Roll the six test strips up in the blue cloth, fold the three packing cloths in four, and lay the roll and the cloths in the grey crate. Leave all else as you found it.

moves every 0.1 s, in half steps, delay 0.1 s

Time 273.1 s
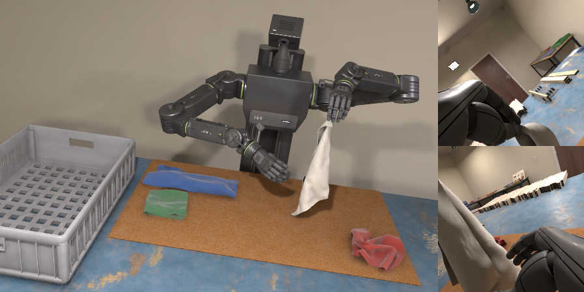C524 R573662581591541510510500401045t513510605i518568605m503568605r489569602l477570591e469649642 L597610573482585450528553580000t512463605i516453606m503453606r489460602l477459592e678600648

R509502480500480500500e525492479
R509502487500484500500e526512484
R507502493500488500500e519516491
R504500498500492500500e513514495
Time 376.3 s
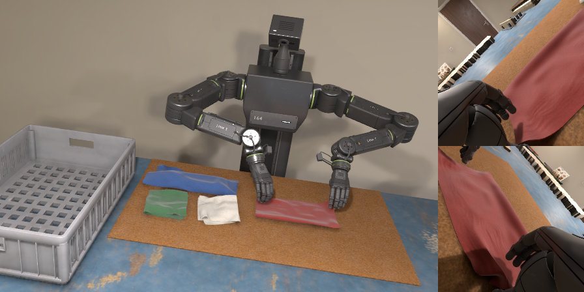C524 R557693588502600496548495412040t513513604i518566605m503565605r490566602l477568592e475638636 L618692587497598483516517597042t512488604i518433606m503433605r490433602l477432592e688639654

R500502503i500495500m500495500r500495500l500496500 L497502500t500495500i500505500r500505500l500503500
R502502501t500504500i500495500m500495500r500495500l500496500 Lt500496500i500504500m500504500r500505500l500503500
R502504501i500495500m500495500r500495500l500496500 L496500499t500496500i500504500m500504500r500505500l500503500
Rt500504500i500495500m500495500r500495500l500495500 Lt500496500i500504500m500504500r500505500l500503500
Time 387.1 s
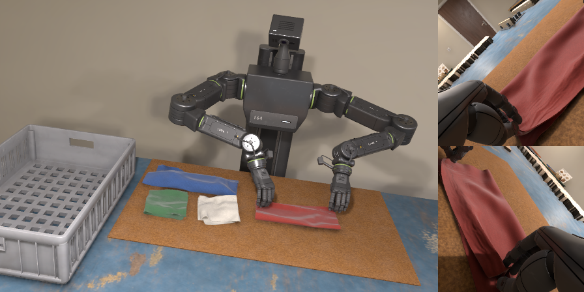C524 R558693580502600496551496414021t512523604i518556606m503557606r488559603l475560593e478637633 L617693582497599484518516597013t512469604i520444606m502444606r488441604l475438594e687640652

R496498509t500493500i500507499r501505499l501506499 L501496513504500501500t500514499i498492499m501492499r501494498l502494499
R496496509503500502500t500499500m500503500 L502496511506500499500t499504500
R496496509 L502496511
R494498508 L500496510504498498500i500501500
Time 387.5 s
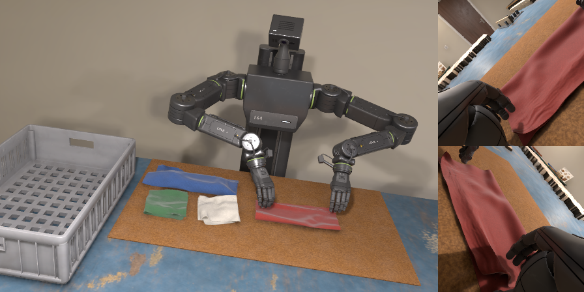C524 R558693581501600497551497414042t512512604i518567605m504567605r489566602l476568592e477637634 L618692584497599487518514597047t512491604i517431605m503432605r489431602l477429592e687640652

R494498508503500500500 L500496510504498498500
R494498508 L500496510
R497498508 L500496510503500500500
R497498508502500501500 L500498510503500500500
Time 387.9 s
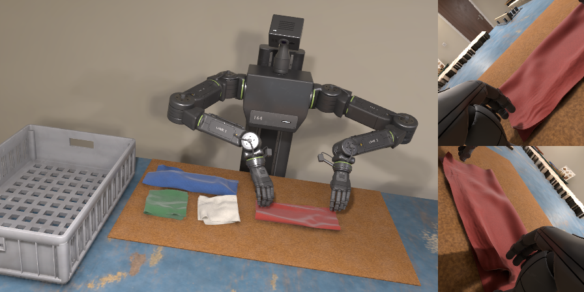C524 R557693582501600499551498414042t512512604i518567605m503567605r490567602l476569592e477637634 L618692585498599489517511598046t512490605i517431605m503432605r489431602l477429592e687639652

R497498508 L499498509e500492497
L500498507503500500500
R497498505 L500496507
R497498505502500501500 L501496506503498500500
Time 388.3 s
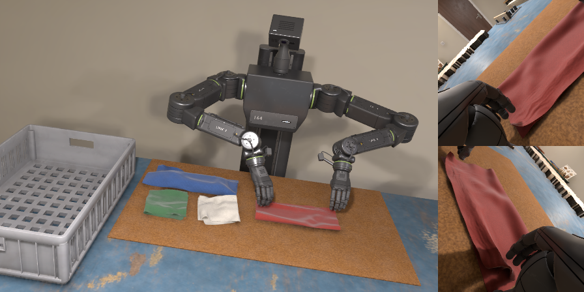C524 R557693583500600499551499414042t512512604i518567605m503567605r490567602l476569592e476637634 L618692586498600490517510598046t512490605i517431605m503432605r489431602l477429592e688638653

L501498506
R498498506 L499498504
hold
hold
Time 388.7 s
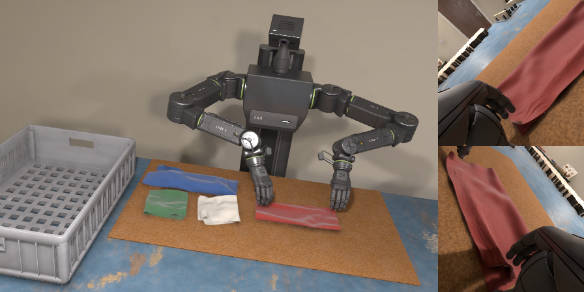C524 R557693584500600500551500414042t512512604i518567605m503567605r490567602l476569592e476636634 L618691587498600491516509598046t512490605i517431605m503432605r489431602l477429592e688638653

hold
R499486502500496500500t500497500i500502500m500502500r500503500l500503500 L500488503500504500500
R502474501500492500500t500495500i500505500m500505500r500505500l501505500e498476499 L502478504500506500500
R507456500500482500500i500504500e502470497 L507460505500510500500
R516450499500474500500e503466495 L511446508500514500500
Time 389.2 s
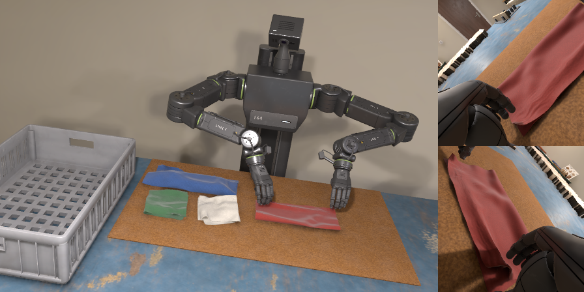C524 R557691584500600500552500415046t512510604i518569605m503569605r489569602l477572592e476635634 L618690587498600491518509598046t512490605i517431605m503432605r489431602l477429592e688637653

R527456492500466500500 L520440509499520502500
R538472488500462500500 L527440510496528502500
R546484484498460499500 L536448508495532504500
R547492482498458499500 L541456507495536504500
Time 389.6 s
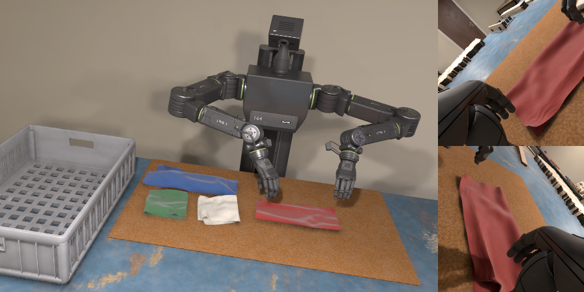C524 R561684583499600500567501425051t512507604i518571605m503572605r489572602l477574592e478630633 L621681588497600491528510595046t512490605i517431605m503432605r489431602l477429592e691634659

R547496482498458499500 L543460506494536505500
R547498482501458498500 L543462506494536505500
R547498482500458500500 L543464506494536505500
R545500481500458500500 L543466506492536504500
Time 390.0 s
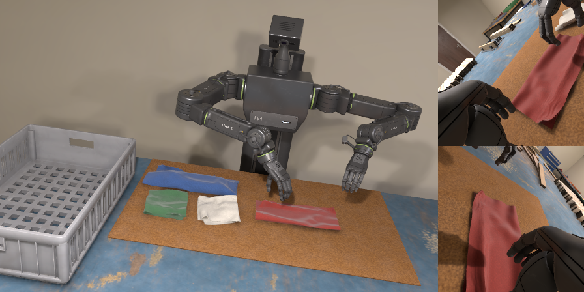C524 R569683579500600500583500444051t512507604i518571605m503572605r489572602l477574592e485631629 L629674589492599489547514587046t512490605i517431605m503432605r489431602l477429592e695632669

R547500482498458499500 L543464506492536504500
R546504484500458500500 L544466507492536504500
R543508484498458499500 L543464506494536505500
R542518486500458500500e572522488 L541466507494536505500
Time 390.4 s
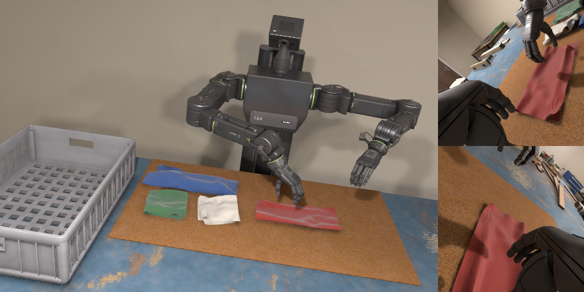C524 R577683576499600500594501467051t512507604i518571605m503572605r489572602l477574592e495635626 L636668590486598487564519574046t512490605i517431605m503432605r489431602l477429592e697630675

R536532487498462499500 L537468507494534505500
R531544490498468499500 L533472506494530505500
R519548494498480499500 L527476504495526504500
R508544499 L522478503496520502500
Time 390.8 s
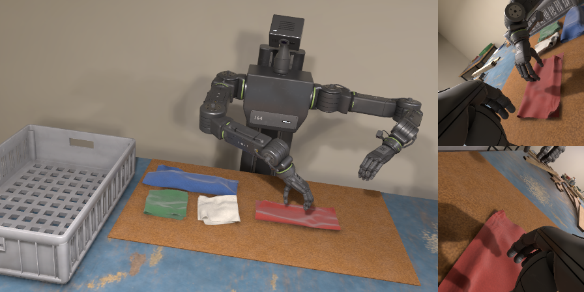C524 R584688573500600500599500489051t512507604i518571605m503572605r489572602l477574592e507640624 L643663590480597487577524559046t512490605i517431605m503432605r489431602l477429592e697629677

R502536501500496500500 L517482504497516500500
R499526502 L512486504497512500500
hold
R499506502
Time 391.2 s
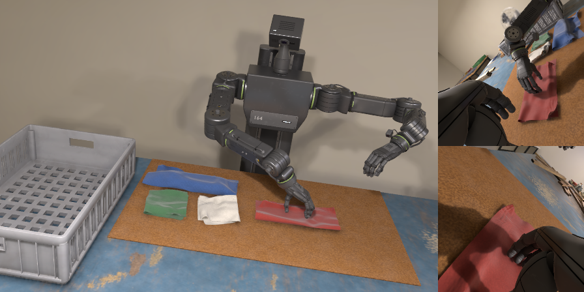C524 R586695572500600501600500494051t512507604i518571605m503572605r489572602l477574592e511644624 L647659591478597487583526550046t512490605i517431605m503432605r489431602l477429592e697629677

hold
R498504503499500502500
hold
Ri499501501m500501501
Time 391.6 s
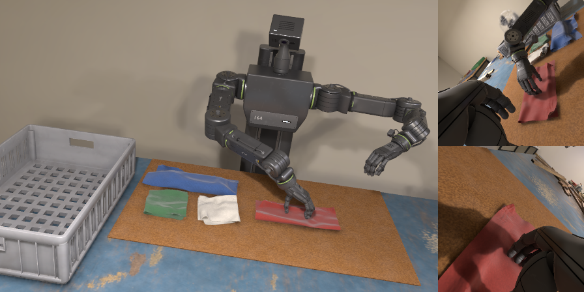C524 R586695572500600500600500494051t512507604i518571605m503571605r489572602l477574592e511645624 L647659591478597487583526549046t512490605i517431605m503432605r489431602l477429592e697629677

Rt501500501
Rt501505501i500497501m500498501r500497500l500497500
Rt500506500m500495500r500495500l500495500
Rt500504500i500497500
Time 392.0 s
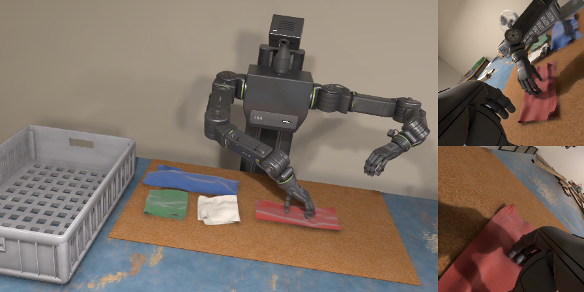C524 R586695572500600500600500494051t512507605i518571606m503571605r489571602l477573592e511645624 L647659591478597487583526549046t512490605i517431605m503432605r489431602l477429592e697629677

R497506500t500504500m500495500r500495500l499496500
Rt500504500m500495500r500495500l499495500
Ri500496500m500495500r500495500l500495500
Rt500504500m500495500r500495500l500495500
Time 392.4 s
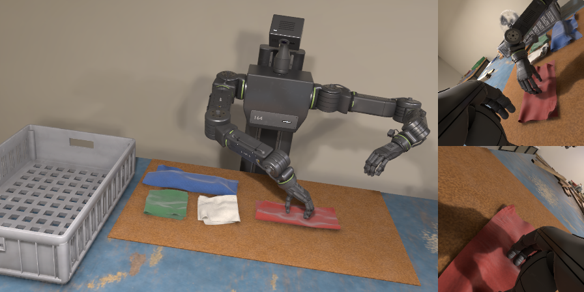C524 R586695572500600500600500494045t512510605i518569606m503567605r490565602l477566592e511645624 L647659591478597487583526549046t512490605i517431605m503432605r489431602l477429592e697629677

Rt500504500m500495500r500495500l500495500
Rt500505500i500495500m500495500r500494500l500495500
Rm500495500r500494500l500495500
Rt500505500i500494500m500495500r500494500l500495500
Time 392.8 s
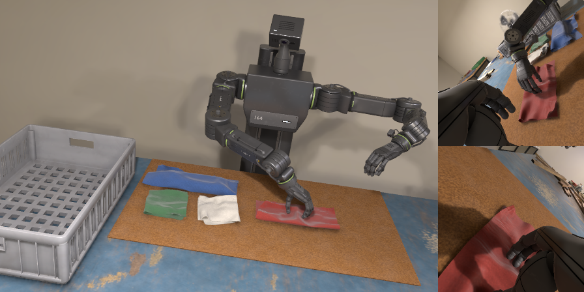C524 R586695572500600500600500494041t512512605i518568606m503564605r490558602l477560592e511645624 L647659591478597487583526549046t512490605i517431605m503432605r489431602l477429592e697629676

Rt500506500m500494500r500494500l500495500
Rt500506500i500493500r500494500l500495500
Rt500507499i500493499m500494499r500494500l500495500
Rt500508499i500492499m500494499r500494500l500495500
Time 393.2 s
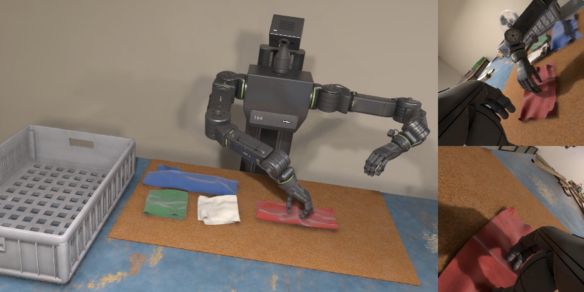C524 R586695572500600500600500494034t512515605i517564606m503560606r489551603l477554592e511644624 L647659591478597487583526549046t512490605i517431605m503432605r489431602l477429592e697629676

R496506502m500494500r500494500l500495500
Rt500506500i500494500m500495500r500494499l500494500
Rt500506500i500494500m500495500r500494499l500494500
Rt500506500i500494500m500495500r500495500l501494500
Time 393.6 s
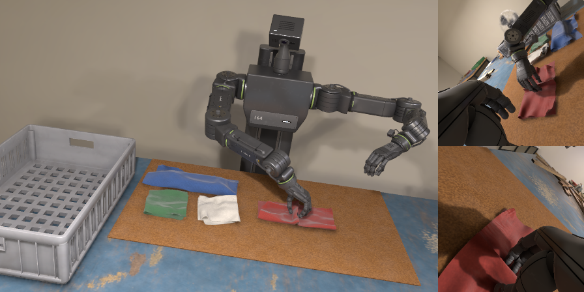C524 R586695572500600500600500494023t512520605i517558606m503554605r489543602l476547592e511644624 L647659591478597487583526549046t512490605i517431605m503432605r489431602l477429592e697629676

Rt501507500i500493500m500495500l501494500
Rt501507500i500493500m500495500
Rt500508499i500492499m500494499
Rt500508500i500497499m500494500
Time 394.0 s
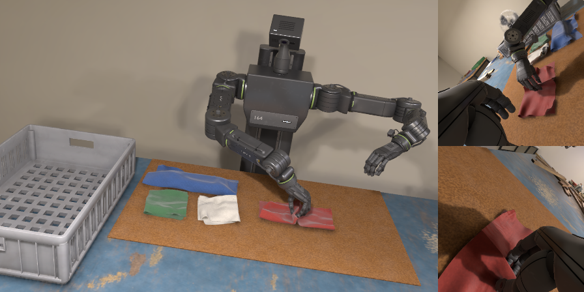C524 R586695572500600500600500494012t512526605i517554606m503549606r489539603l477540592e511644624 L647659591478597487583526549046t512490605i517431605m503432605r489431602l477429592e697629677

Rt500507500m500494500
Rt500507499m500494499
Rt500509499m500499499
Rt501510497i500497499m501497498r500502500l500503500
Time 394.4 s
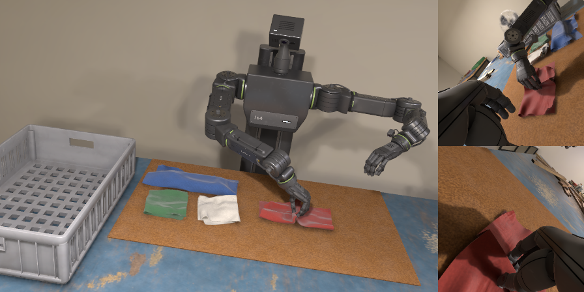C524 R586695572500600500600500494004t512531606i517551605m503545606r489539603l477539592e511644624 L647659591478597487583526549046t512490605i517431605m503432605r489431602l477429592e697629676

Rt502516494i500493498m501494498
Rt502522491i500490497m501492497
Rt502522491i500491497
hold
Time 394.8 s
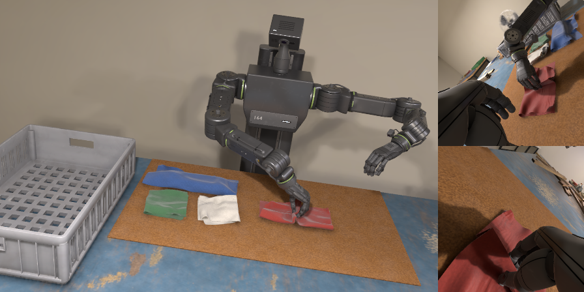C524 R586695572500600500600500494001t513533605i518548605m503545606r489541603l477542592e511644624 L647659591478597487583526549046t512490605i517431605m503432605r489431602l477429592e697629676

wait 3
R498498503t503528487i499489496m501491496
R498486503t503529485i499488495m501490495
R499472502t503529485
R499458502t503529485
R498452503
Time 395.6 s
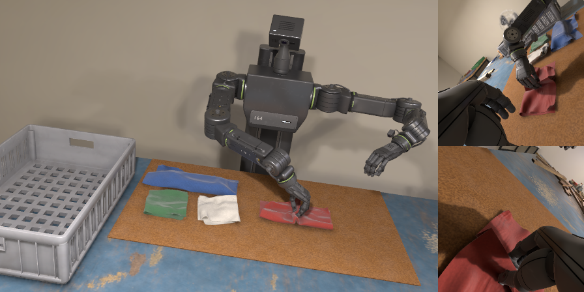C524 R586693572499600500600501494000t513534605i518547604m505545606r489541603l477542592e511643624 L647659590478597487583526549046t512490605i517431605m503432605r489431602l477429592e697629677

R498450503
R498456503
R499462502e502476497
R499470502
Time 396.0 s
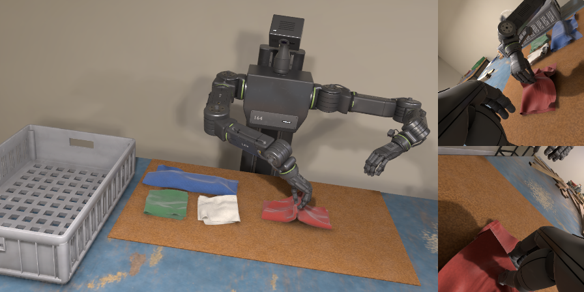C524 R586686572499600500600501494000t513534605i518547604m505545606r489541603l477542592e510640623 L647659591478597487583526549046t512490605i517431605m503432605r489431602l477429592e697629677

R499476502
hold
R498492503
hold
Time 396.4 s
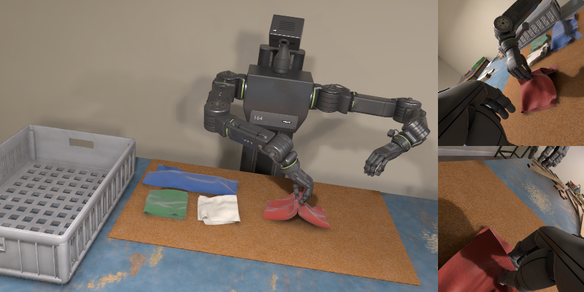C524 R586681572499600500600501494000t513534605i518547604m505545606r489541603l477542592e510637623 L647659591478597487583526549046t512490605i517431605m503432605r489431602l477429592e697629677

hold
hold
R499506502
R499512502
R498516503
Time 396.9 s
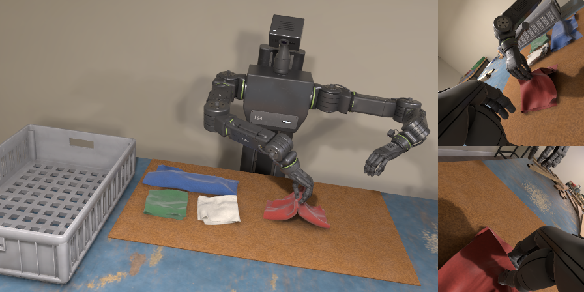C524 R586682572499600500600501494000t513534605i518547604m505545606r489541603l477542592e510637623 L647659591478597487583526549046t512490605i517431605m503432605r489431602l477429592e697629677

R498514503
hold
hold
hold
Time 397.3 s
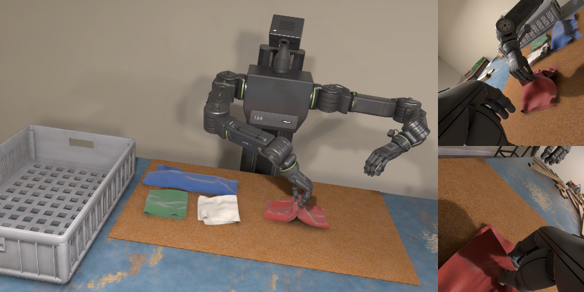C524 R586684572499600500600501494000t513534605i518547604m505545606r489541603l477542592e510638623 L647659591478597487583526549046t512490605i517431605m503432605r489431602l477429592e697629677

hold
Rt502525488i499491496m499492496r500501500l499501500
Rt501510495i500500499m499501498r500507500l498507501
Rt500491499i500510501m498511499r500516500l499518501
Rt500484500i500513501m499511499r500517500l500518500
Rt499481500i500512501m499513500l501511499
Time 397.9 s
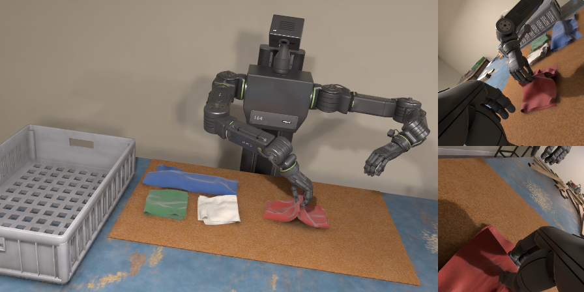C524 R586684572499600500600501494007t513532604i518552605m504551605r489551603l475554593e510638623 L647659591478597487583526549046t512490605i517431605m503432605r489431602l477429592e697629677

Rt499489500i500506500m500507500r500507499l501505499
Rt500496500
hold
hold
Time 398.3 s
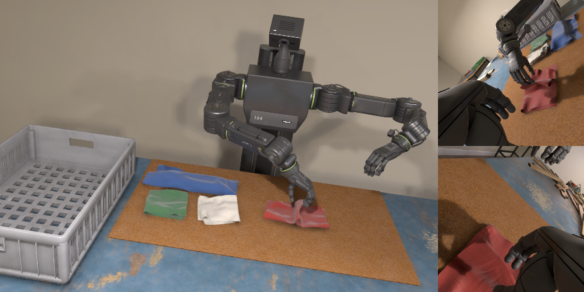C524 R586684572499600500600501494031t513517604i518561605m503561605r489561602l477562592e510638623 L647659591478597487583526549046t512490605i517431605m503432605r489431602l477429592e697629677

Rt500501500
R499502502
R499506502
R499510502
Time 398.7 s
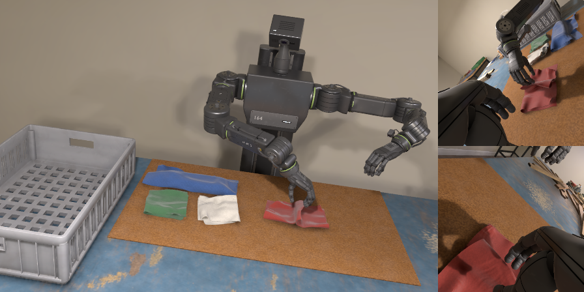C524 R586684572499600500600501494030t513518604i518561605m503561605r489561602l477562592e510638623 L647659591478597487583526549046t512490605i517431605m503432605r489431602l477429592e697629677

R498514503
R498518503
R498520503
R499520502
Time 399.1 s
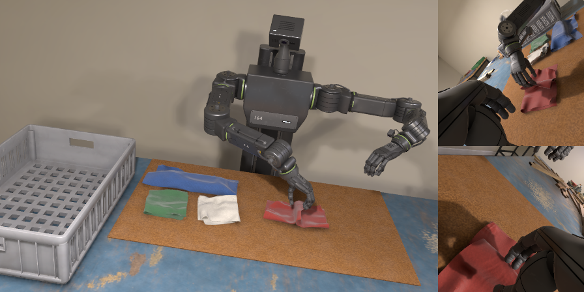C524 R586687572499600500600501494030t513518604i518561605m503561605r489561602l477562592e510640623 L647659591478597487583526549046t512490605i517431605m503432605r489431602l477429592e697629677

R499520502
R498516503
hold
hold
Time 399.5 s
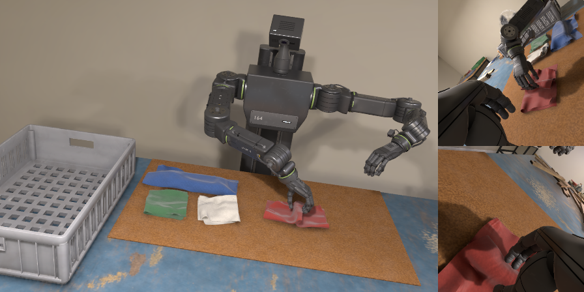C524 R586691572499600500600501494030t513518604i518561605m503561605r489561602l477562592e511642624 L647659591478597487583526549046t512490605i517431605m503432605r489431602l477429592e697629677

hold
R499498502t500503500i500498500m500498500r500498500l500498500
Rt500505500i500496500m500495500r500496500l500496500
Ri500496500r500496500l500496500
Rt500504500i500496500m500495500r500496500l500495500
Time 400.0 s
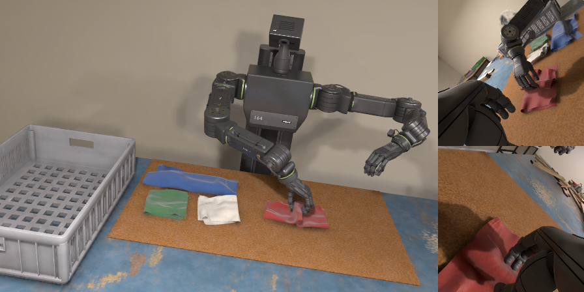C524 R586691572499600500600501494024t513521604i518558605m503558605r489559602l477559592e510642624 L647659591478597487583526549046t512490605i517431605m503432605r489431602l477429592e697629677

Rt500504500i500496500m500495500r500496500l500495500
Ri500496500m500495500r500496500l500494500
Rt500504500i500495500m500495500r500496500l500494500
Rt500504500i500495500m500495500r500496500l500494500
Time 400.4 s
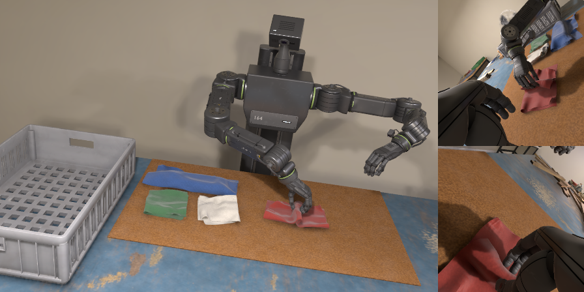C524 R586691572499600500600501494014t513526604i518554605m503552605r489554602l477553592e511642624 L647659591478597487583526549046t512490605i517431605m503432605r489431602l477429592e697629677

Rt500504500i500495500m500495500r500496500l500494500
Rt500505500i500495500m500494500r500496500l500494500
Rt500507499i500494499m500493499r500496500l501494500
Rt499503499i500493500m500492499r500495500l501494499
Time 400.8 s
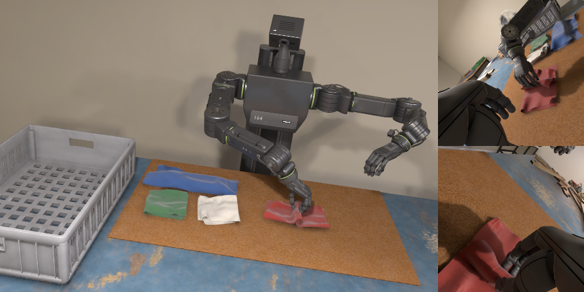C524 R586691572499600500600501494010t513526606i518550606m503549607r489549602l476546592e511642624 L647659591478597487583526549046t512490605i517431605m503432605r489431602l477429592e697629677

Ri500493499m500491498r500495500l500495499
Ri500491498m500491498r500495500
Rt499507499i499495499m501495498r500494500l500499500
Rt500514496i499495498m501495496r500494500
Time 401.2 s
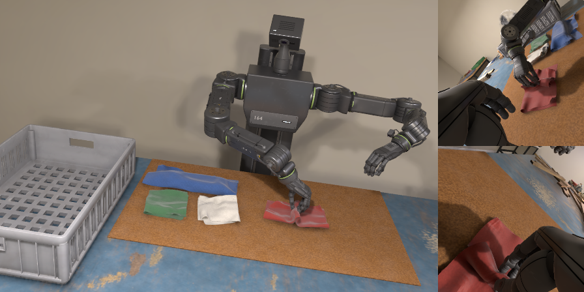C524 R586691572499600500600501494007t514524606i518543606m502544608r489543602l476540591e511642624 L647659591478597487583526549046t512490605i517431605m503432605r489431602l477429592e697629677

Rt500521494i499492497m501493496
Rt501521492i499490496m501494497
Rt501519493
hold
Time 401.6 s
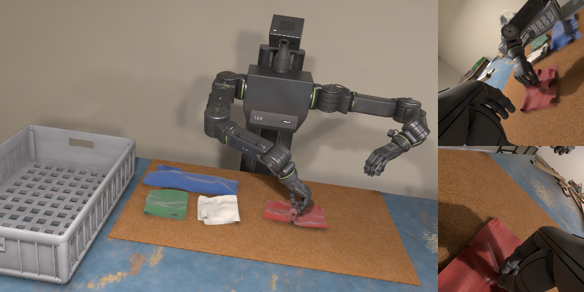C524 R586691572499600500600501494000t513531605i518542606m504542606r489538602l477540592e511642624 L647659591478597487583526549046t512490605i517431605m503432605r489431602l477429592e697629677

Rt501519493m500493497
hold
Rt501519492i499489495
Rt501520492
hold
Ri500488495
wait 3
R498488503t503526488i500484493m501491495
